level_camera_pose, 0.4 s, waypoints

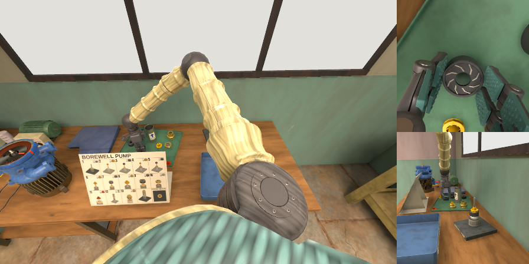R -377 801 648, 1 100 0, -27 0 96, 48. Base. Head -55 45. Camera 848, 0 71 70, 100 0 0
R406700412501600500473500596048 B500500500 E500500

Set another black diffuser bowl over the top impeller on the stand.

R415683412501600500474500596044
